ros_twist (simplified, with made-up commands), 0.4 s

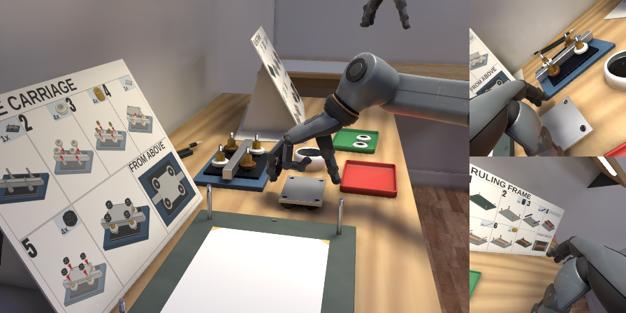R 529 -144 293, 0 0 -100, 100 0 0, 96, tips 17 -13 122, 29 106 123, 6 107 125, -18 107 121. L 392 412 47, -1 0 -100, -89 -46 1, 96, tips 17 12 122, 29 -105 124, 6 -106 125, -13 -41 77. Camera -95 1139 395, 64 -69 -34, -74 -68 0

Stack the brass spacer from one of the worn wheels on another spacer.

right_twist: {linear: {x: 0.000, y: 0.000, z: 0.000}, angular: {x: 0.00, y: 0.00, z: 0.00}}
right_gripper: {position: 0.096}
right_thumb: {thumb_x: 0.000, thumb_y: 0.000, thumb_z: 0.000}
right_index: {index_x: 0.000, index_y: 0.000, index_z: 0.000}
right_middle: {middle_x: 0.000, middle_y: 0.000, middle_z: 0.000}
right_ring: {ring_x: 0.000, ring_y: 0.000, ring_z: 0.000}
left_twist: {linear: {x: 0.006, y: 0.002, z: 0.020}, angular: {x: 0.00, y: 0.00, z: -0.12}}
left_gripper: {position: 0.094}
left_thumb: {thumb_x: 0.000, thumb_y: -0.013, thumb_z: 0.002}
left_index: {index_x: 0.000, index_y: 0.018, index_z: 0.002}
left_middle: {middle_x: 0.000, middle_y: 0.012, middle_z: 0.000}
left_ring: {ring_x: 0.000, ring_y: 0.001, ring_z: -0.007}
